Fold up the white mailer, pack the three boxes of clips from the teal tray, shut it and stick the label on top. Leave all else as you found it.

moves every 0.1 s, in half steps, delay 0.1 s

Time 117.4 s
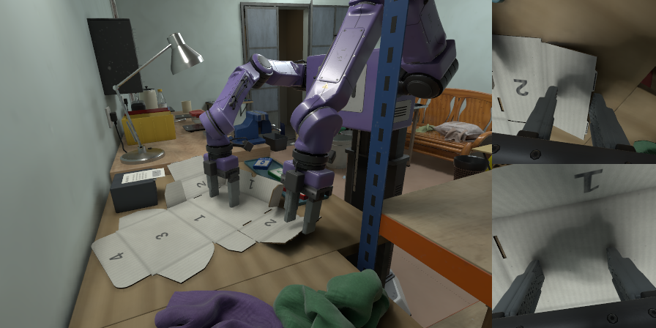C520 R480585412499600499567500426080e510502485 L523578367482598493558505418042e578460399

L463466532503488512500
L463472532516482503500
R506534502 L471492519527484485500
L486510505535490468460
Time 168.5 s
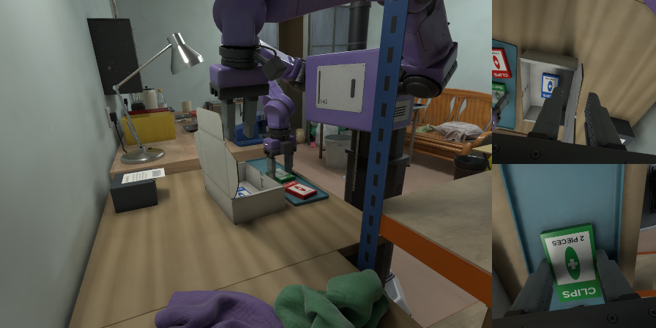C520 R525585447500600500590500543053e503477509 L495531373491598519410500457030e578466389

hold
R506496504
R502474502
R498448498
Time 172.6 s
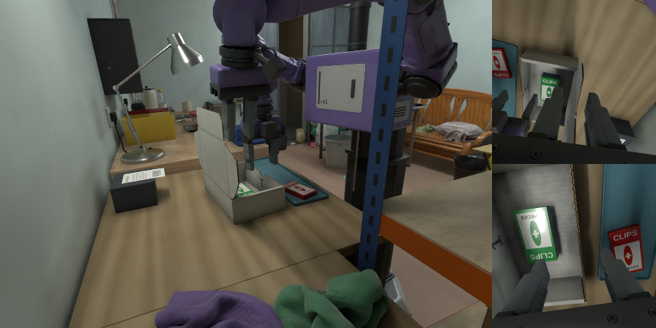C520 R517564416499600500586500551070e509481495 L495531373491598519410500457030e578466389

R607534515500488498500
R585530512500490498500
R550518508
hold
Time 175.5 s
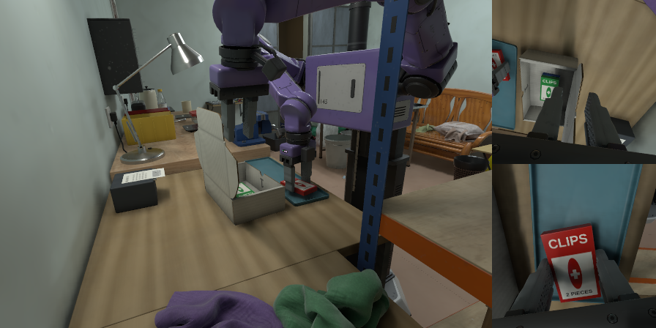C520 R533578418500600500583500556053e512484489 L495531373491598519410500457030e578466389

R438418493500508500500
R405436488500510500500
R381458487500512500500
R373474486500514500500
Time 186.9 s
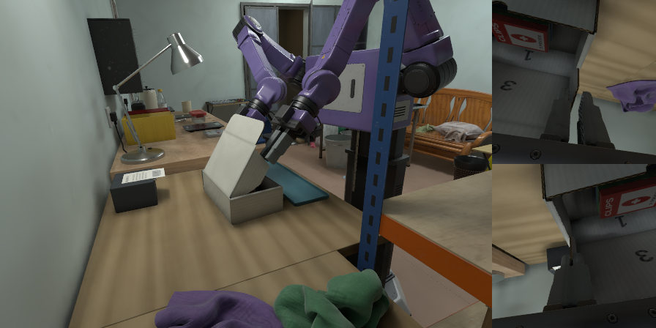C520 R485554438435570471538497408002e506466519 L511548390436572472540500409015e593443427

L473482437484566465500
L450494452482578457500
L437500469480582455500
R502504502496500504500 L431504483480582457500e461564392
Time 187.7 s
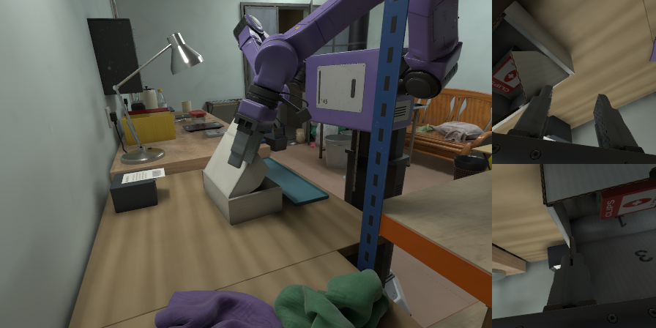C520 R486556438430565470537497407002e507466516 L491549382468595500446482418053e584461391

R508514504491498518500 L411548568482574461500
R506514506491500516500 L419548570484566465500
R506512504493500512513 L433548567487558471500
R504508502494500508500 L466546552491540480500
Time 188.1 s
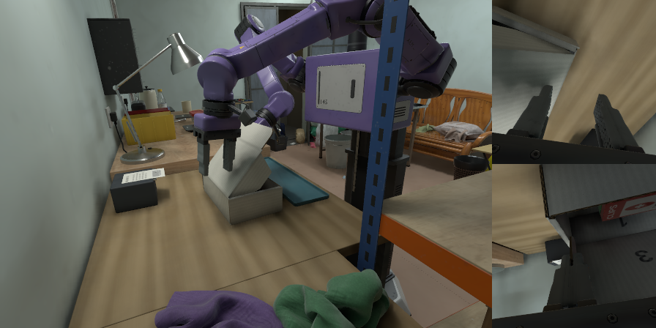C520 R487559439424555466538497408003e508467511 L477557393491600500414492449054e562480399

R506502502 L498542536496522490500
R520488509 L513532519
R533476521 L513524511500502500500
R526470547 L508520506
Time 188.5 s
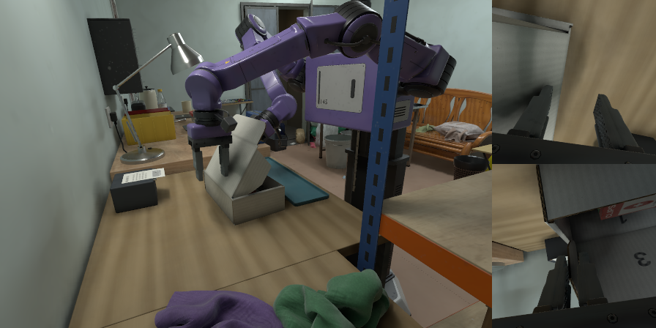C520 R490557440423554465539496408015e509466511 L477562398496600498409496459053e559483402

R511472570504500494500 L506520504
R515482569515498473500 L508522504
R530490551526498451500e491482603 L508526504
R551498518533496434500e485496579 L506528504
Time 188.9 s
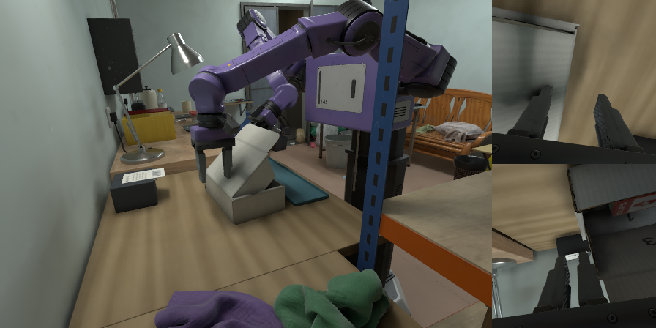C520 R494553451431565469539498408015e510460525 L478564399496600498409496459054e560483401

R564504491535496426500e482512541 L504530504
R572516463535494426500e475528489 L502532502
R575530441531494431540e472544449 L500534500
R571544425527496443540e474554417
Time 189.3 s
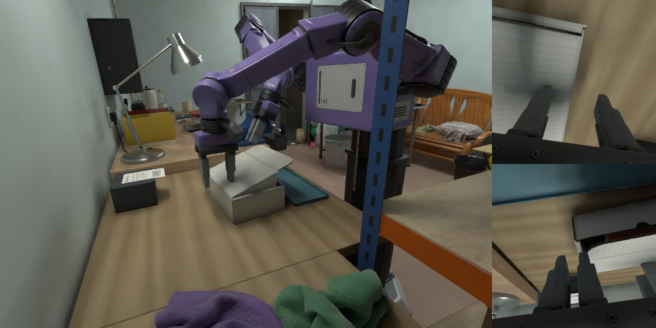C520 R506555448464592484540500409019e506464527 L480568400497600498409496459054e560483401

R560552417520496453540 L496518498
R551550424514498465526
R539542436511498473500
R524526461507498484500
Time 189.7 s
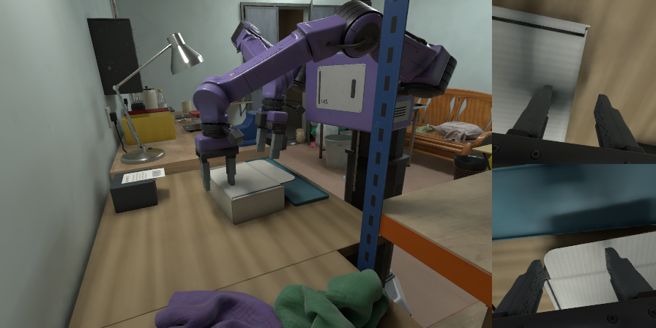C520 R515564435487599495542501409076e504473511 L480569400497600499409496459054e559484401

R511514479 L496508496
hold
hold
hold
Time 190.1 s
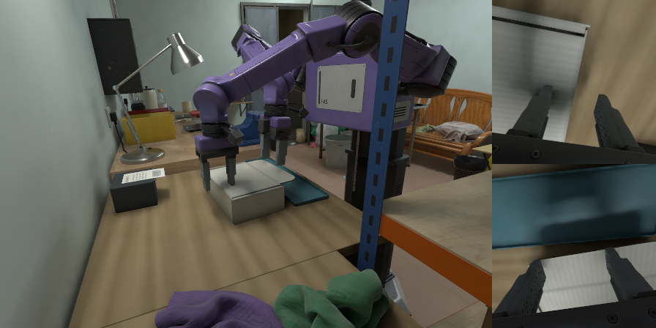C520 R517565432490599496542500409076e504475508 L480569400497600499409496459054e559484401

hold
hold
R494502498
hold
R494502498
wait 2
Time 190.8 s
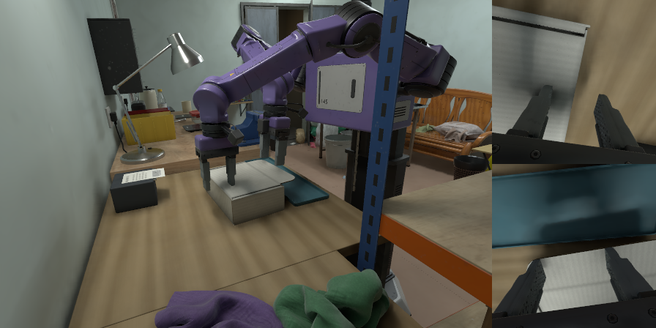C520 R516565432490599496542500409076e504475509 L480569400497600499409496459054e559484401

R496500500 L496508498
R496504500
R496522500498500504500e496508496 L496510498
R496546500494502510500e499510486 L496514498
R498564500491502516500e505510476
R498570498489500523500e513506469 L498516498
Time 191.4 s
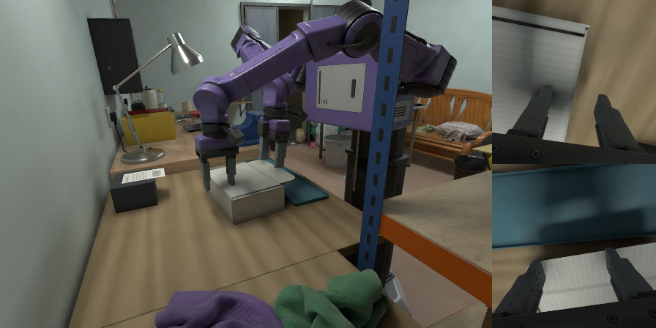C520 R516571433485599493542500409076e504476507 L480569400496600498409496459054e559484401

R502570500489500523500 L498518498
R504568502489500523500
R496538500491500518500 L498518500
R486504497495500514500 L500514500
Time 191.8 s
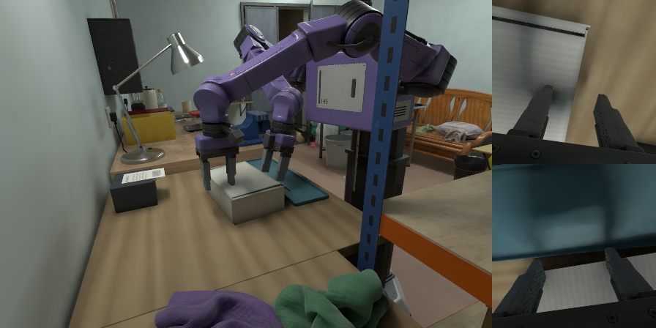C520 R516579433472595487542500409076e508476501 L480569400496600498409496459053e559484401

R474470491498500504500 L498508498
R461444484502500496500e487488533 L496502498
R451432478507502484500e474502541 L494494498
R445436474511502475500e468520535 L494486498
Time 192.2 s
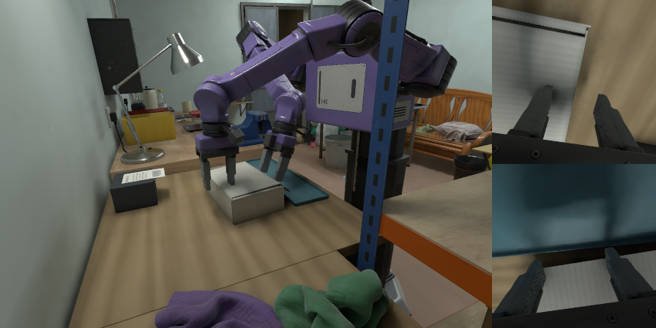C520 R513574431470594486542500409076e507474504 L479568399496600498409496459053e560483401

R443458473515500469500 L494484494
R449480474513500471500
R469498485507500486500 L500506498
R494504496500500500500 L502520500
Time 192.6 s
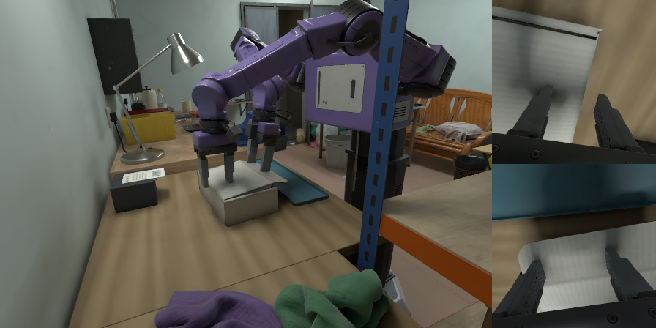C520 R504567427486599494542500409076e502480506 L479566399495600498409495458054e560483401

R516504507498500502500 L506526502
R529498513500500498500 L506524502
R535490514506500490500 L506524502
R533486515507500484500 L504526502
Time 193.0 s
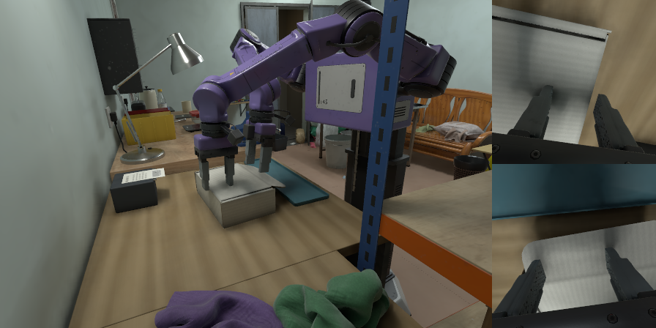C520 R506568428487599494542500409076e503478507 L479568399495600498409495458053e560483401

R520488509e492504508
R508494504504500492500
hold
hold
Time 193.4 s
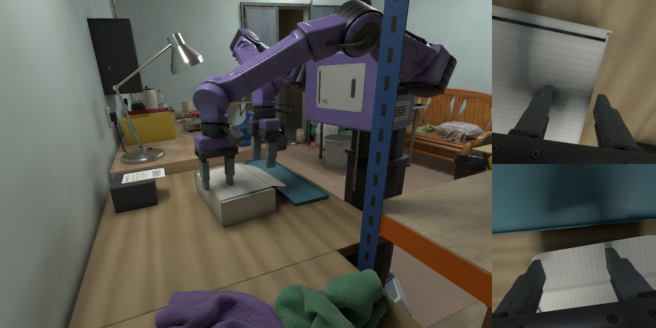C520 R510566430493600497542500409076e502478508 L479569399495600498409495458052e559483401

hold
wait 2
R500502498
hold
L502526502
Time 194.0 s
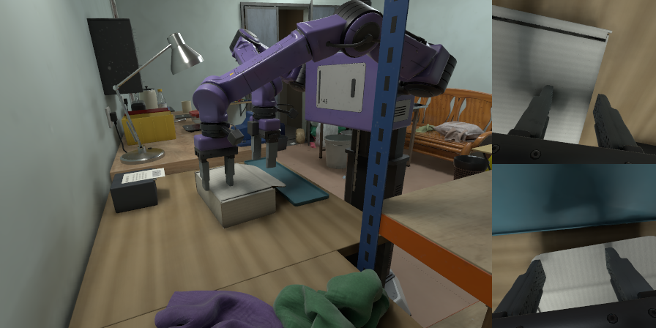C520 R510566430494600497542500409076e502478508 L479569399495600498409495458052e559483401

hold
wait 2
R498516500500502502500 L500506504
R500530500498502504500 L496490502
R500532500498500504500 L486482499
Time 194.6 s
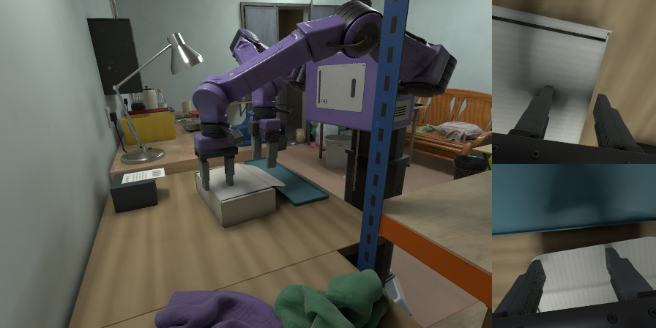C520 R510567430493600497542500409076e502479507 L479569399496600498409496458053e559483401

R502522502498500504500 L474480491
R502510502 L467490485
R502506502498500502500 L465504484
L473522487
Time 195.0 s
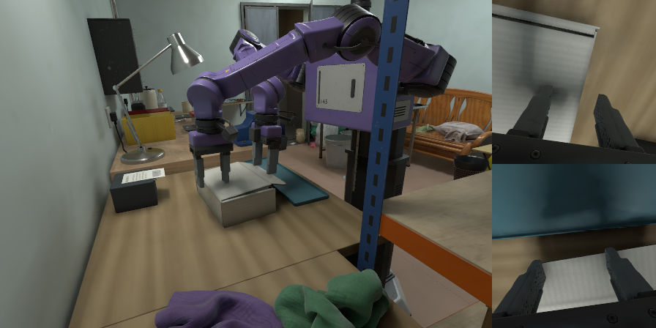C520 R510570430491599496541500409076e503479506 L475566398496600498409495458054e557488403

R498504500 L486532495
R498510498500500502500 L496528498
R496518498498500504500 L500522500
R490524494498500506500e498512494 L500522500
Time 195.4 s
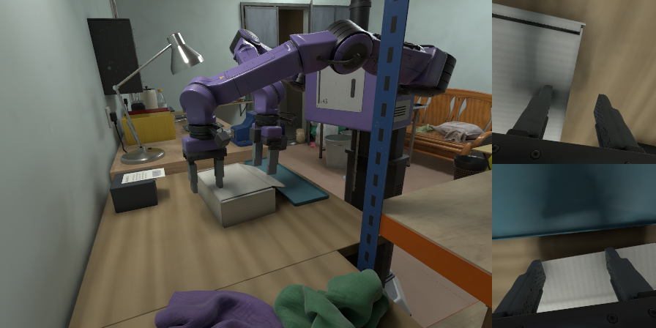C520 R510571430490599495542500409076e503479506 L472569397495600498409495458053e555492403

R482526491496500508500 L500520500
R477522489496500508500
R473516487494500510500 L500518500
R473508487494500508500
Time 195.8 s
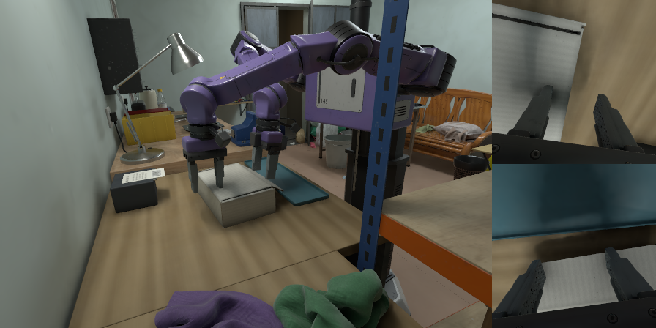C520 R509575429485599493542500409076e503481505 L472569397495600498409495458053e555492403

R473500487496500508500 L502516500
R473494487 L502516500
R475492489 L502514500
R480492491
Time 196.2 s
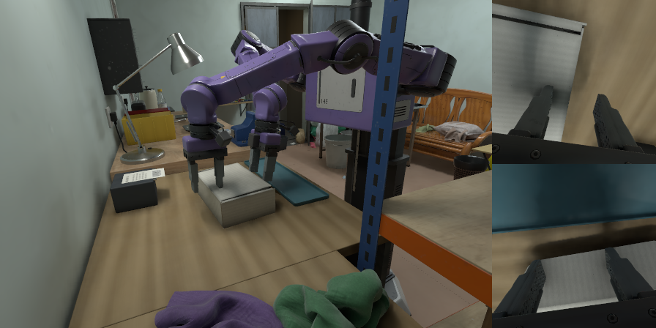C520 R506575428482598492542500409076e503480504 L472568397495600498409495458052e556492403

R484496493
hold
hold
hold
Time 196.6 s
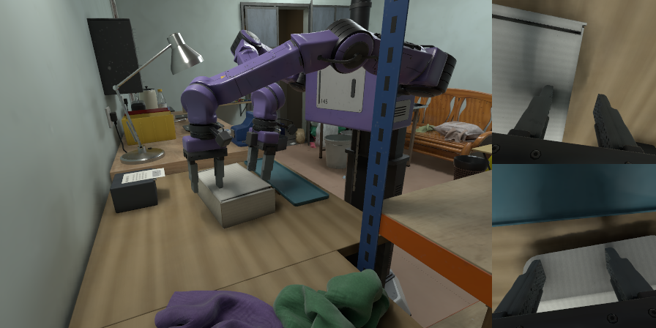C520 R505574427482598492542500409076e503480505 L472568397495600498409494458052e556491403

R504504504498500504500 L502518500
R519508511496500506500 L502524500500498498500
R527522515496498510500e510488496 L502526500
R523540515495500512500e511496485 L502528502
R512554505493500514500e511506477 L502528500500500500500
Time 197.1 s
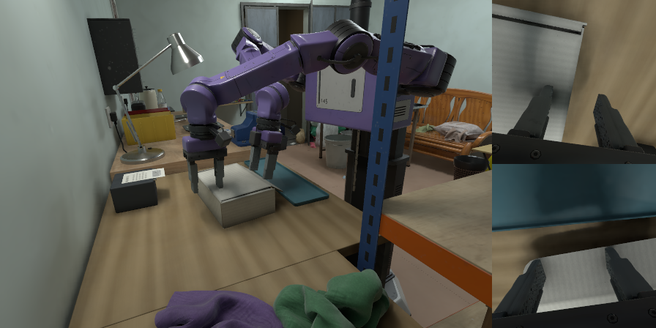C520 R508575429478597489543500410076e505478504 L472569396495600498410495457053e555492403

R500558500493500512500
R496548498496500508500
hold
hold
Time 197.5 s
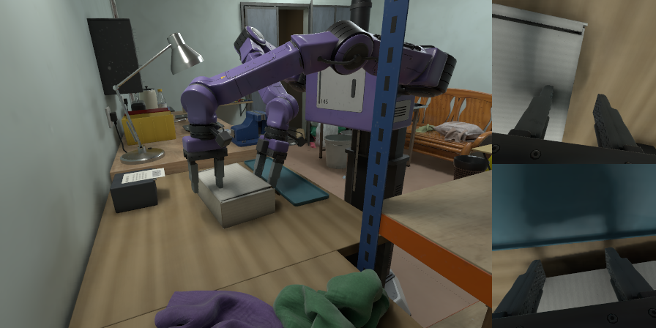C520 R510583430470595486543500410076e506479500 L472569397495600498410495457052e555492403

hold
hold
hold
R484502491 L500526500
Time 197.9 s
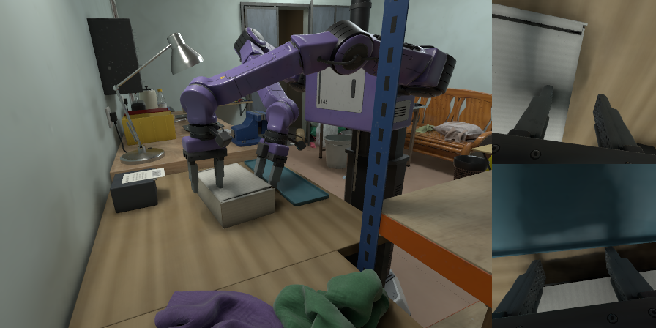C520 R509583430470595486543500410076e506479500 L472569397495600498410495457052e555492403

R471500485
R463492482 L500522500
R461480480 L502518500
R465466482 L504514502
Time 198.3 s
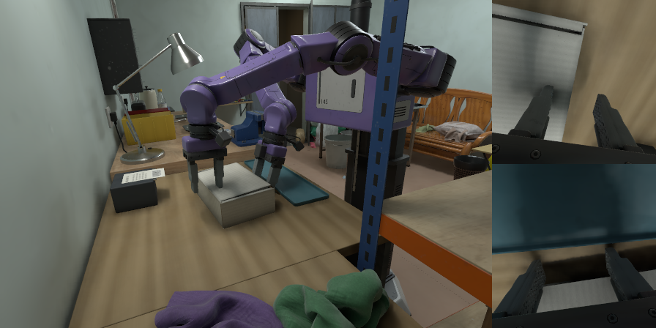C520 R507583429471595486543500410076e506480500 L472568396495600498410495457052e555492403

R473456485500500500500e495490516 L504510502
R479448489500500498500e493488522 L502506502
R484446491502500494500 L502504502
R486446491504500492500 L502500500
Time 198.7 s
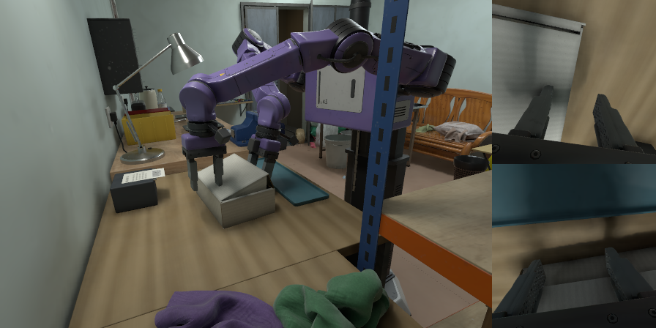C520 R503577427472595487543500410076e504479503 L472566396495600498410495457052e556491403

R483448489504500492500 L502500500
R477460487504500490500 L500500500
R471472485505500488500 L498500500
R463484484505502486500
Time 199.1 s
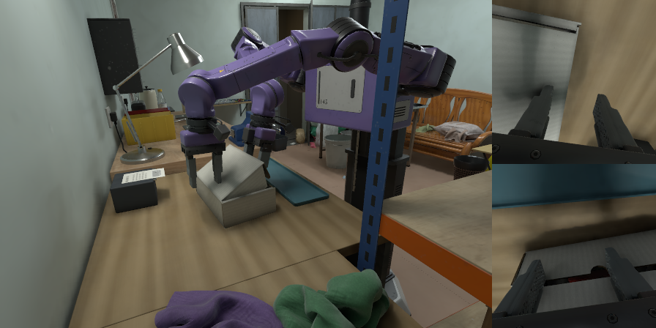C520 R501570426479597490544501410076e504478505 L471565396495600498410494457051e556491404

R461490482505502488500 L502504506
R465494484502504492500 L506506510
hold
hold
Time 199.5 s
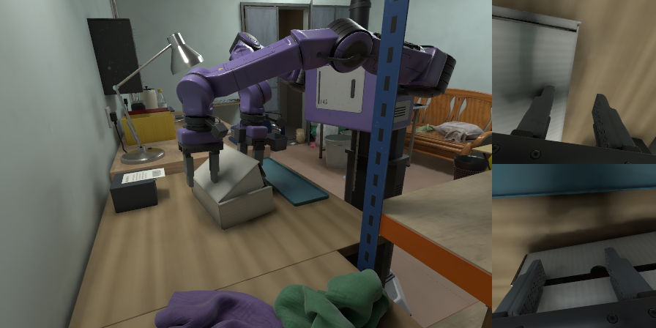C520 R498569425488599495546501411076e502482505 L470564394493600496410492457049e556491404

hold
hold
R494492496
R504492502e500488508
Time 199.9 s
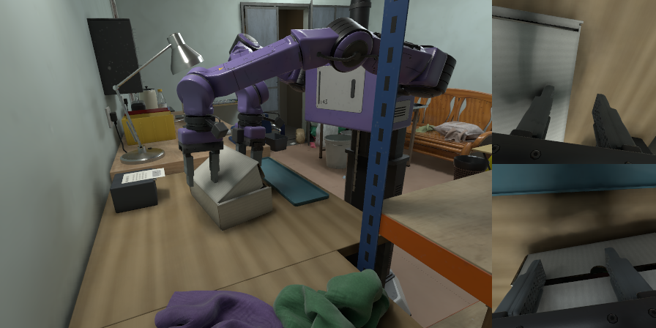C520 R498569425488599495546501411076e502482505 L470564395493600496410492457050e556491404

R514490505e500486510
R518490507
R514492505
hold
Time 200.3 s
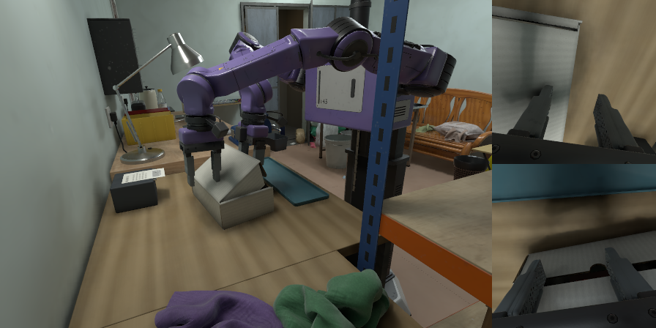C520 R500568426486599494544501410076e502480506 L471564396495600497410494458053e556490404

hold
hold
hold
R494498496500498498500 L504510506
R490498496500494498500 L508510508
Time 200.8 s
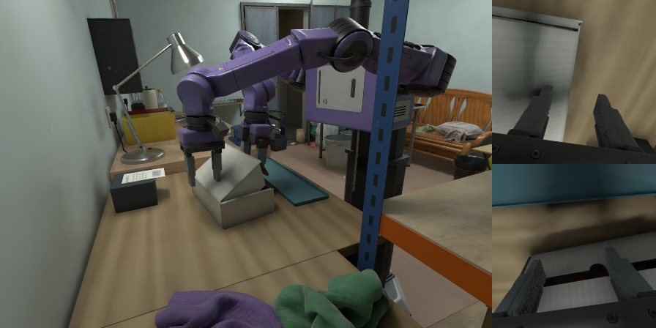C520 R501568426486599494544500410076e502480506 L471564396495600498410495457053e556490404

R488498495500494498500 L512510509
R486498493 L515510511
R486498491 L514510509
R486500491 L512510509
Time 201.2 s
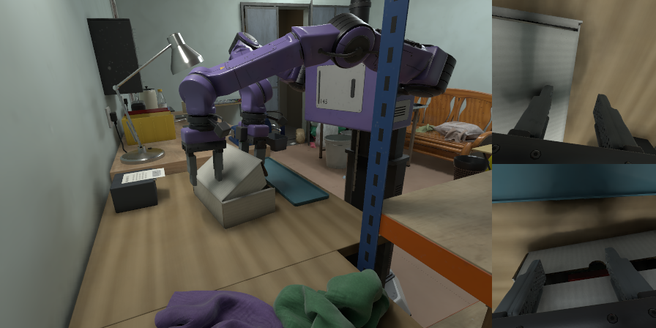C520 R499569426488599494546500411076e502482506 L473564397495600498410494457052e557488403

hold
R494498494 L506510504
R496496496
hold
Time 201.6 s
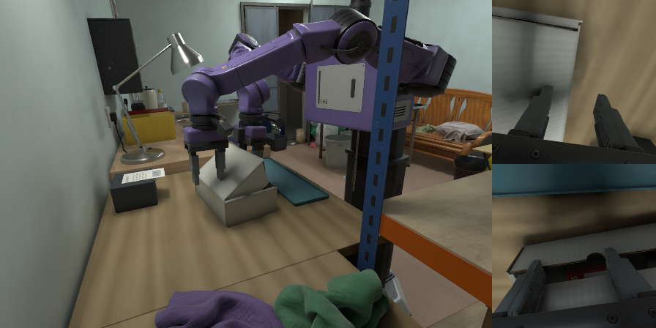C520 R498569425488599494546500411076e501482505 L474563397495600498410495457052e557486403

hold
hold
R500498500498500504500 L506514500500494500500
R502498504494498506500 L508516500500490500500
R506498506492498510500 L508522500
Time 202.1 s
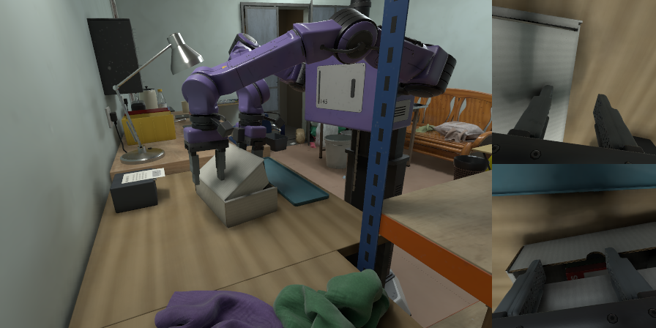C520 R498569425487599494546501411076e502481506 L474564397495600498410495456053e558486403

R506496506493500512500 L508524502
R506496504493500514500 L506528502
R506496504495500512500 L504528502
R506496506496500506500 L502524500
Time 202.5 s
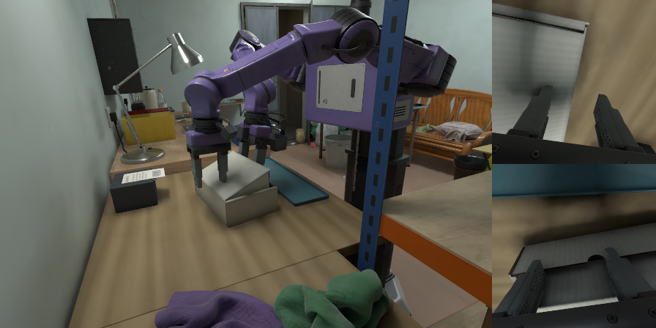C520 R500569426480597489547500412076e503478507 L475566397495600498412495453053e557487402

R510494508500502500500e500494508 L502524502
R514490509504502492500e496500508 L500526500
R521488511507502486500e494504508 L500526500
R520482509511500479500 L498520500
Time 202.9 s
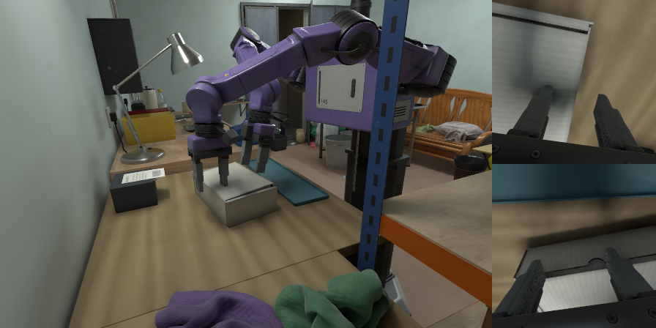C520 R503567428482598490547500412076e503477508 L475569397495600498412495453054e557488402

R514482507513500477500 L498520500
R506488502 L498522500
R500496500506500490500
hold
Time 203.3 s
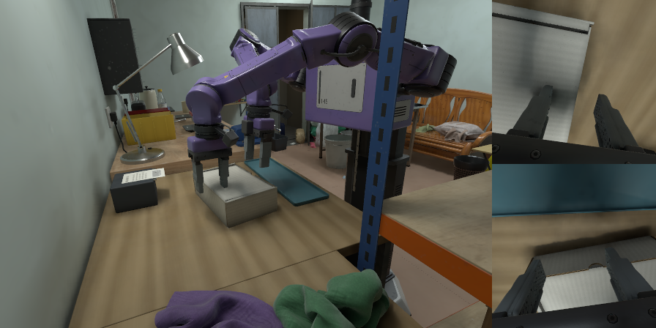C520 R505565429491600495547500412076e502478508 L475569397496600498412495453054e557488403

R498502498500500498500
R498502498
hold
R496500500 L498518500
